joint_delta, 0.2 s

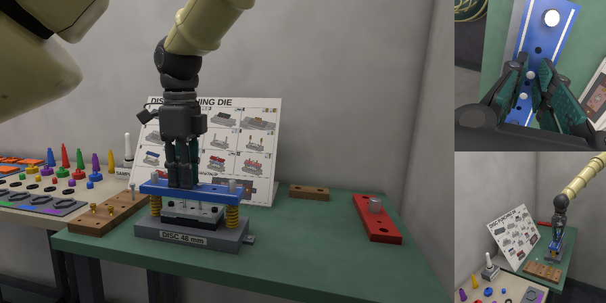R joints 156 44 19 129 -62 -56 -30, 556 -293 922, 0 0 -100, 98 -21 0, 16. Torso joints 523. Base. Camera 21 -428 1114, 97 8 -24, 8 -100 0

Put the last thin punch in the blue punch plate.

R498499500499499501500501 B500500500
